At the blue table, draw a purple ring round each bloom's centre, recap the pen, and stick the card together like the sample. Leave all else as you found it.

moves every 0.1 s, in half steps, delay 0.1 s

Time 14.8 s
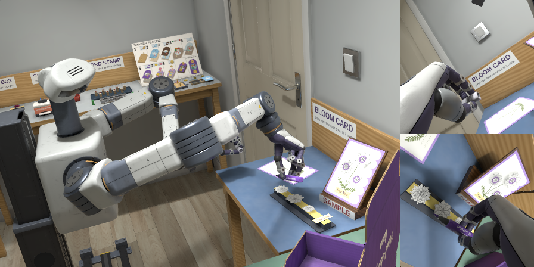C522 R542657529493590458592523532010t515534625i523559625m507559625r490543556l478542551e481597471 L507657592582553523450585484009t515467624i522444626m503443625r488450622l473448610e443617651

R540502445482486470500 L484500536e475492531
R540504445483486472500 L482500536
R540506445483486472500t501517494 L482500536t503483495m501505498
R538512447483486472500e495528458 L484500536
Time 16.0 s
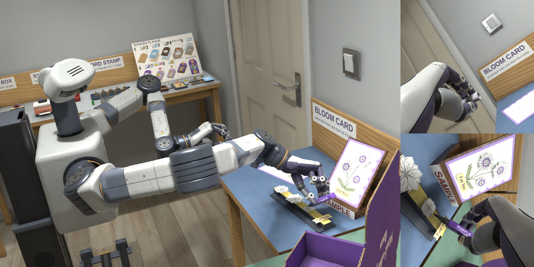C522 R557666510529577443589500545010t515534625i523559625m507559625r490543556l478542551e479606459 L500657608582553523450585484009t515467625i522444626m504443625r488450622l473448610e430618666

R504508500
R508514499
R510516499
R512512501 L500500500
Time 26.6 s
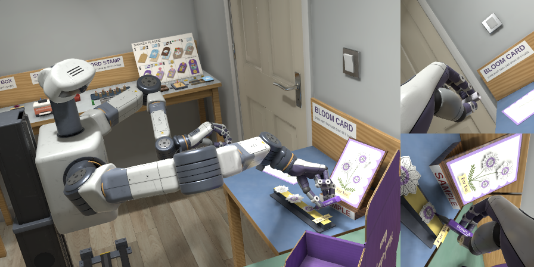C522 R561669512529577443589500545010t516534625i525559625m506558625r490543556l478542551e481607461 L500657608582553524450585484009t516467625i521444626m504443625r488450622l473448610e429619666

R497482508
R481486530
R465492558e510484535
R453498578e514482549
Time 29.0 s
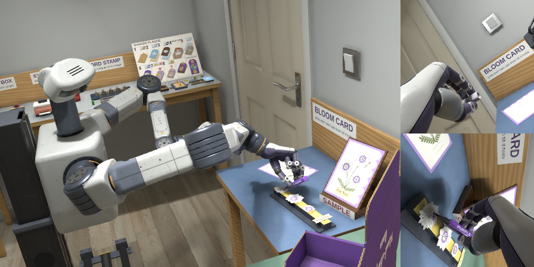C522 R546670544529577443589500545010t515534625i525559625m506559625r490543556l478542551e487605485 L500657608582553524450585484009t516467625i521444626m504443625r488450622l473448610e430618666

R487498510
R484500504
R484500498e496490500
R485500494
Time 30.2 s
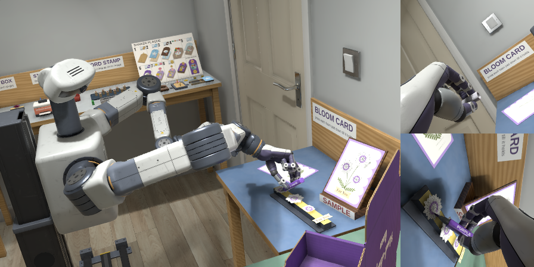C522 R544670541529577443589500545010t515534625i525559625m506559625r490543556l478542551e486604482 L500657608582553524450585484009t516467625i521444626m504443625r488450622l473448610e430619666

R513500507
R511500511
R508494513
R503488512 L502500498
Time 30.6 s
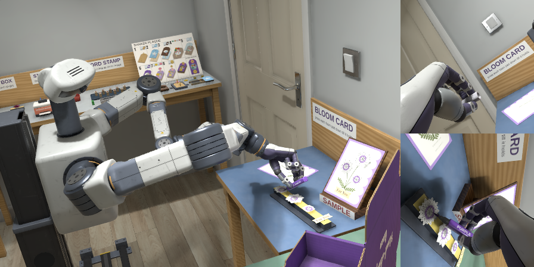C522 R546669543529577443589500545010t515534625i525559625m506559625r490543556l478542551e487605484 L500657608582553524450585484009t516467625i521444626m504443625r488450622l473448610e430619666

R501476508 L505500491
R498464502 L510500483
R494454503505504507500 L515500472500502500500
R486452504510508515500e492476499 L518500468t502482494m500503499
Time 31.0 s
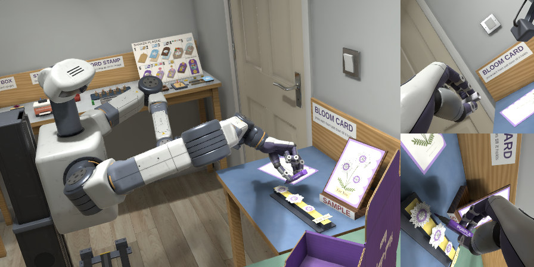C522 R546663544527578443590501544010t515534625i525559625m506559625r490543556l478542551e486602484 L502657605582553523450585484009t516467625i521444626m504443625r488450622l473448610e432619664

R481464508513512523500 L520500465498502500500
R477482511515512526500 L520500465e529500470
R477492511515514528500 L522500465500502500500e528500467
R477496509516514530500 L522500463500502500500e527500469
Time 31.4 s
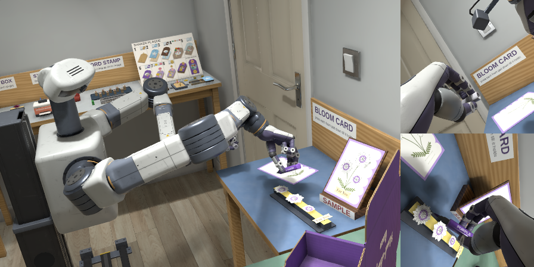C522 R541658546507586450592513537010t515534625i525559625m506559625r490543556l478542551e485600484 L506657598582553522449585484009t515467625i521444626m504442625r488450622l473448610e438620658

R475496509518514530500 L520500463e525504471
R475496509517514528500 L518500466498502498500e523504471
R475496509517514528500 L518500464
R475498507515514528500 L518502464500502500500
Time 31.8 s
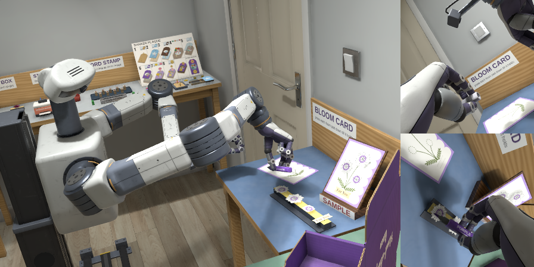C522 R534657548484591462591529530010t515534625i525559625m506559625r490543556l478542551e486602483 L510657590582553521450585484009t515467625i521444626m504442626r488450622l473448610e444621651

R475498509515514528500 L518500462
R475498509515514528500 L516500462500502500500
R475500509517512528500 L514500462e520502467
R477500507517512528500 L512500462e520500465
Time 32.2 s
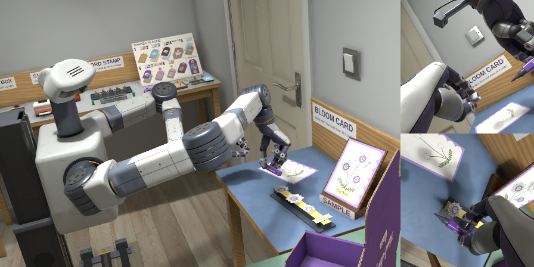C522 R528657551462589475586544526010t515534625i525559625m506559625r490543556l478542551e487605482 L514657582582553520449585485009t515467625i521444626m504442626r488450622l473448610e448622645

R481500506513512525500 L508498469e516502468
R486500504508508517500 L505500477
R492498503505504509500 L503500490
hold
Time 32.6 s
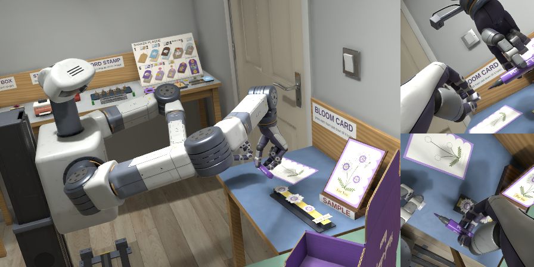C522 R524656552449585484581553524010t515534625i525559625m506559625r490543556l478542551e487607481 L515657577582553520449585485009t515467625i521444626m504442626r488450622l473448610e450623640

hold
hold
L505496487496494498500t504482494m501504498
L507494473494490499500
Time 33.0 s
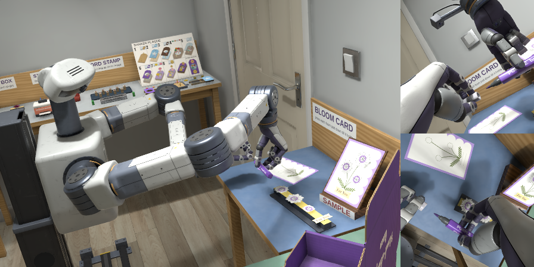C522 R524656552449585485581553524010t515534625i525559625m506559625r490543556l478542551e487607481 L515657576582553520450585483009t515467625i521444626m504442625r488450622l473448610e451623639

L510496465
L510500467498498500500e514504464
L510500469e512500466
L508500469
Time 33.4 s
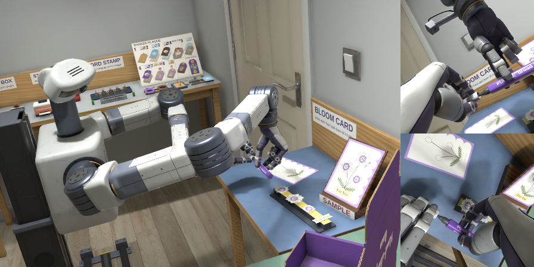C522 R524656552449585485581553524010t515534625i525559625m506559625r490543556l478542551e487608481 L517657569582553522451585480009t516467625i521444626m505443625r488450622l473448610e454625631

L507500473
L506500479
L502500486
R497500506t503518494i498493498m499491496 Lt507483494i499512495m500506498
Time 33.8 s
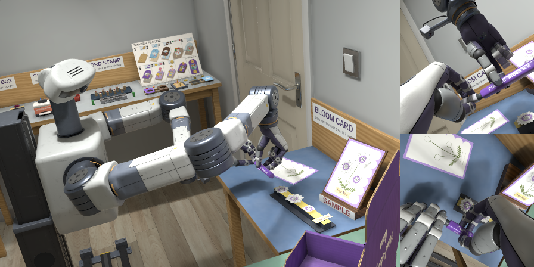C522 R525656552449585485581553524010t513534624i525559625m506558625r490543556l478542551e487608481 L518657565582553522451584480009t514467625i521444626m505441626r488450622l473448610e456626627

hold
hold
Rt505518494m500491496 L500498498t504486496i499510497m500503499
Lt501495499i499503499m500501500
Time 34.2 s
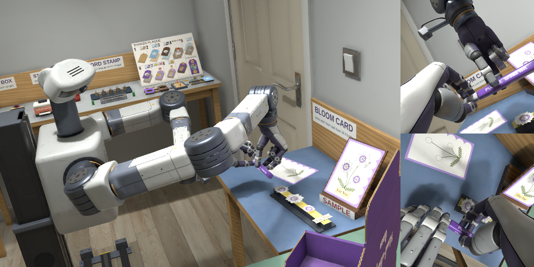C522 R524656552449585485581553524010t513534624i524559625m505559625r490543556l478542551e487608481 L518657565582553522451584480009t516467624i522444626m505442626r488450622l473448610e456626627

L498498500t500501500i500499500m500499500r500499500l500499500
L497498506t500503500i500497500m500497500r500496500l500496500
L490496517t500504500i500495500m500494500r500494500l500494500
R500502500502502500500 L481492528t500515499i500482499m500485499r500481500l500480500
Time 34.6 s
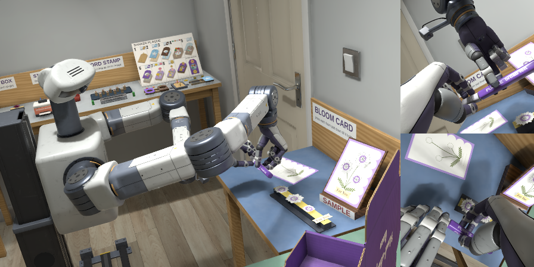C522 R524656552449585485581553524010t514534624i524559625m506558625r490543556l478542551e487608481 L517656566582553522451585480016t515471625i521441626m505439626r488446622l473444610e455626629

R500504498512506501500 L478484539t500513499i500484499r500479500e486480534
R498504498526510501500 L479476547t500507500l500486500e479472549
R498506496542516501500 L479470561500502502500i500497500m499497500l500493499e467470566
R498508496550522500500 L478470569497508506500t500498500e452468586
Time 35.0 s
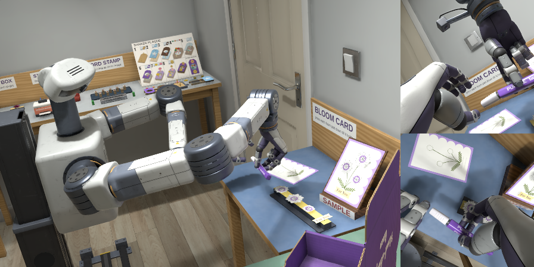C522 R524657553448585504583549528010t514534624i524560625m506558625r490543556l478542551e486611472 L513652576582553521450584480041t515482624i521425625m505426625r488426622l473425610e451621639

R496512496555524502500 L495482557492520515500
R494512497557524501500e472548411 L512500535487532524500l500499500
R496512496557522503500e466550415 L522510520485540528500
R496514496557522503500e463550424 L526514513483542530500
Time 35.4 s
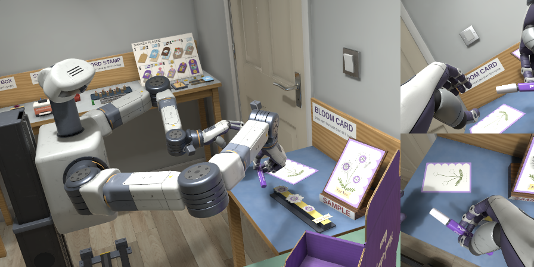C522 R523660554451575545587538531010t514534624i524560625m506558625r490543556l478542551e481621454 L514651584575566500435574485040t515481624i521425625m504426625r488425622l473423609e438617658

R494516499557524501500 L527516511483540530500
R494518499557524501500 L527516511483540528500
R494516501557522501500t505518494i498491497m500492496 L529516511483542528500e461484531
R494516501553522502500 L529516511483540528500
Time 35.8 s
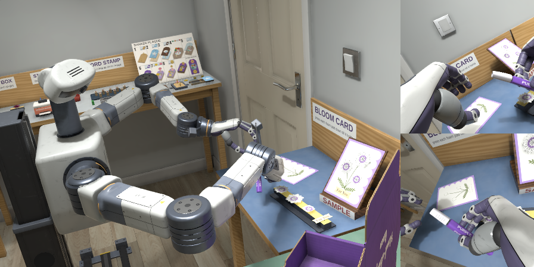C522 R522662555461549578592527529010t514534625i524560625m506558625r490543556l478542551e472633441 L519655585555579472418557500040t515481624i521425625m504426625r488425622l473423609e428615667

R494514501545518503500 L523512507487532524500
R496510500532514502500 L517510506490524517500
R500506500518508500500 L510504503495514509500
R500500502
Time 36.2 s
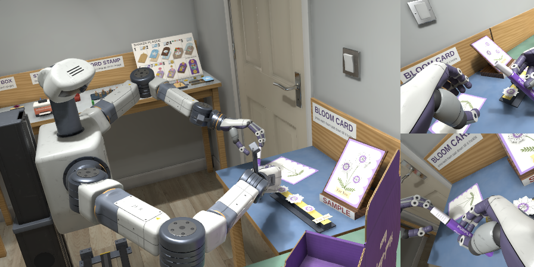C522 R522663556470528591594521525010t515534625i524560625m506558625r490543556l478542551e468639437 L522657586538582457412547511040t515481624i521425625m504426625r488425622l473423609e426609667

hold
hold
hold
Lt515495501i500489500m500495502r500499500
Lt541474493i502468496m500475503r499488501l499496500
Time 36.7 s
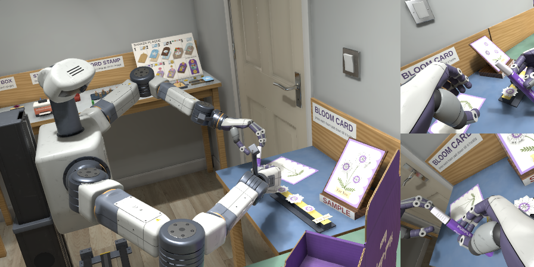C522 R522663556470527591595521525010t515534625i524560625m506558625r490543556l478542551e468640437 L522657586538582457412547512040t516480624i521425625m504426625r488425622l473423609e426609667

Lt551452477i504446483m500450497r498471500l495485497
Lt535438461i504450477m500437482r496444485l491472491
Lt500438455m501453479r496449480l490464481
Lt485460471i501488490m501474481r498470483l493472481
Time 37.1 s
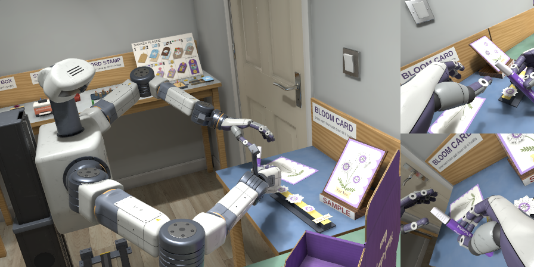C522 R522663556470527591595521525010t515534625i524560625m506558625r490543556l478542551e468640437 L522657586538582457412547512044t573425595i525367607m504365618r484379616l465401604e426609667

Lt486483488i501493493m501490491r499490492
Lt492496500i501495494m500494494r499493492l499494493
R500502502 L504502498496500502500t497499500l499497497
R507514507 L519508490487500510500r500496495
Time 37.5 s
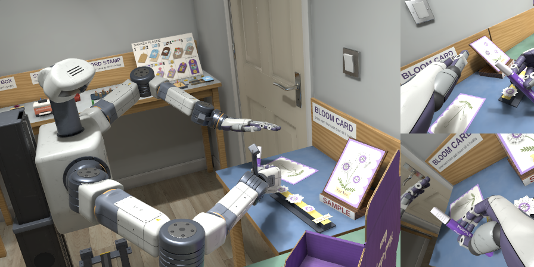C522 R522663556470527591595521525010t515534625i524560625m506558625r490543556l478542551e468640437 L522657586538582457412547511029t557397575i527358598m505347603r482358600l460379586e426609667

R512526515 L533516476480502516500t501500500
R511530511 L538518443484502514500t499499500
R506528503 L532514412
R500522498t503518494m499493497 L524514399t499500500e560526443
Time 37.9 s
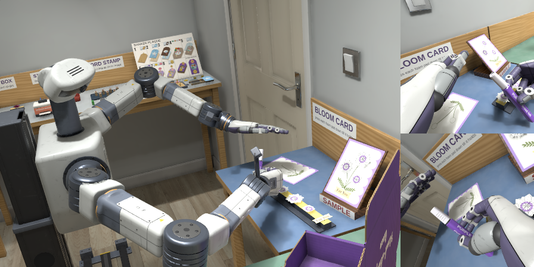C522 R523668558469528591594521525010t515534625i524560625m506558625r490543556l478542551e470643439 L528660577530580448408540508029t556396575i527357597m504347602r483356597l460377585e436611658

R498516498 L520516409t501500500e552528446
R500510500 L510526432t501500500e538538461
R500506502 L501534456e525540475
L495534472
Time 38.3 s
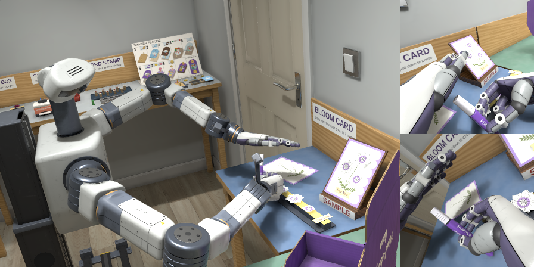C522 R523671558470527591594521525010t515534625i524560625m506558625r490543556l478542551e470645439 L531664560530580448408539508030t556396574i527357597m504347602r483355597l460377585e444618649

L494530481
R500500496 L492526485502500498500t501500500
R499500494 L492520487505500495500
R495498493 L492512485513500492500
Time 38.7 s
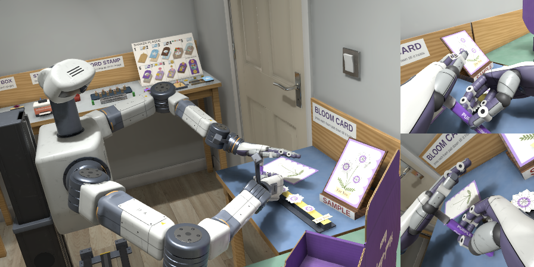C522 R523671558470527591595521525010t515534625i524560625m506558625r490543556l478542551e469645439 L530670556531580449409541508030t557396574i527357597m504347602r483355597l460377585e446624648

R493496489 L490508481519500492500t497499500
R495496489 L490512479521500492500t496499500
R497496490 L492516481517500492500t497499500
L492522485511500495500t501500500
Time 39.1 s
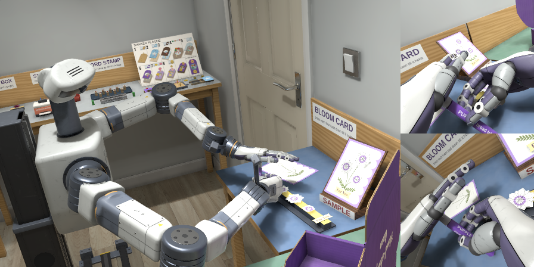C522 R522671555469528591594521525010t514533625i524559625m506558625r490543556l478542551e468644437 L529671553536584460412545513029t554396574i527357597m504347602r483355597l460377585e448622644

Rm500494498 L493528489e507516491
R505494505 L495530491e504518498
R507494507 L495528491e504522498
Lt501500500e504514496
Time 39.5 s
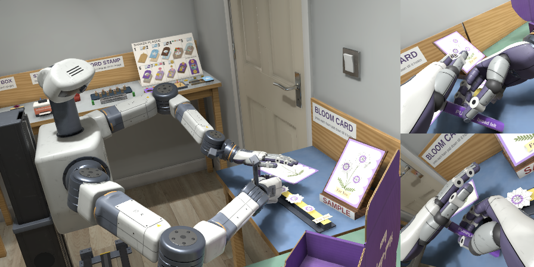C522 R522671555470528591594521525010t515533625i523559625m506557625r490543556l478542551e468644437 L528674552537585462412545515029t556396574i527357597m504347602r483355597l460377585e449623643

hold
Lt499500500
Lt497499500
Lt496499500
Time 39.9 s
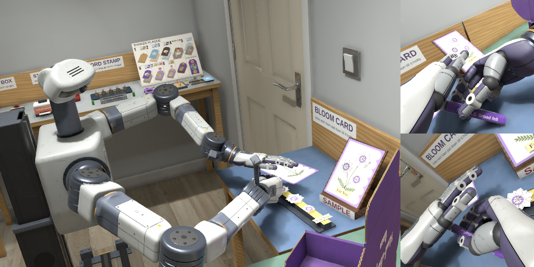C522 R522671555469528591594521525010t515533625i523558625m506557625r490543556l478542551e468644437 L528675552538585462412546515030t556396574i527357597m504347602r483355597l460377585e449624643

L500502498t499499500
L500498498
Rt502520493m500495498 L500492502
R500494504 L499484506
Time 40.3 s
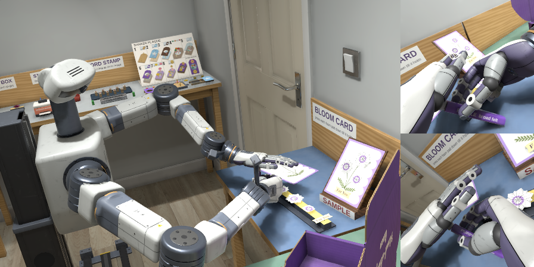C522 R522671555470528591595521525010t515533625i523558625m506557625r490543556l478542551e468644437 L528674552537585462412545515029t555396574i527357597m504347602r483355597l460377585e449623644

R500490502 L499468512
R500486500498500498500 L503456524
R498490498482496488500 L499456546496500500500e474462533
R496498496467490478500 L494464569492500503500e460466551
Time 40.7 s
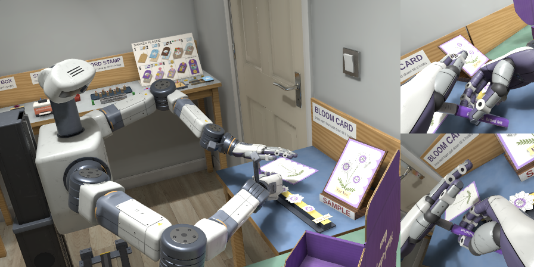C522 R522669555470533589595519525010t514534624i523559625m506559625r490543556l478542551e468641437 L528666557537584461412546514029t555396574i527357597m504347602r483355597l460377585e445617647

R496506496461488472500 L490472586491500505500e451474560
R495514495458488471500 L488480590489500505500e447482561
R495516495458488471500 L490484588489500505500e448484554
R495518495458488471500t503518494m500493497 L490484588489500505500
